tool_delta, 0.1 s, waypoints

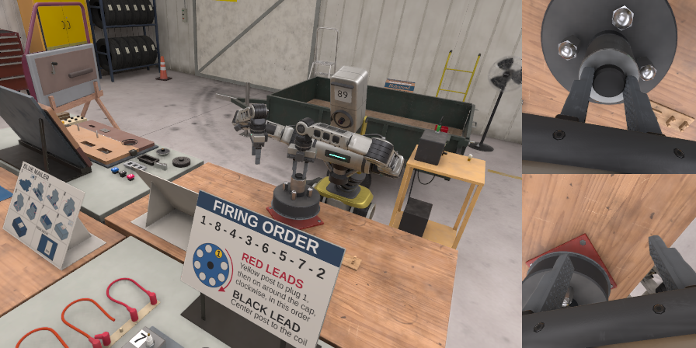R 13 633 1337, 0 100 0, -18 0 98, 80. L 197 649 1227, 0 100 0, 94 0 -33, 32. Base. Camera 865, 3 47 88, 100 -6 0

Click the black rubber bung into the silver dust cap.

R499500500500500500500 L500501498500500500510 B500500500
